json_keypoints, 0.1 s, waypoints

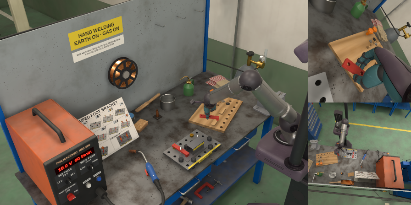R 548 56 120, -5 -4 -100, 66 -75 0, 18, tips 15 31 124, 24 64 125, 7 64 125, -10 43 56, -22 41 51. Base. Camera -437 1335 1332, 63 -54 -57, -67 -74 -5
{"arm": {"points": [553.5, 61.0, 239.7, 535.1, 70.3, 120.0, 560.2, 41.8, 119.9], "thumb": [15.1, 31.0, 123.6], "index": [23.8, 63.8, 125.0], "middle": [6.6, 64.1, 125.0], "ring": [-10.1, 43.1, 55.8], "little": [-21.7, 41.4, 51.1]}, "base": [0.0, 0.0, 0.000]}

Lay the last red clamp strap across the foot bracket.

{"arm": {"points": [541.8, 123.9, 239.7, 529.6, 132.8, 120.0, 538.3, 110.8, 119.8], "thumb": [18.6, 61.4, 110.4], "index": [21.5, 46.6, 118.3], "middle": [5.5, 47.7, 117.6], "ring": [-10.4, 42.6, 55.9], "little": [-20.9, 40.3, 52.7]}, "base": [-0.4, -0.1, 0.000]}
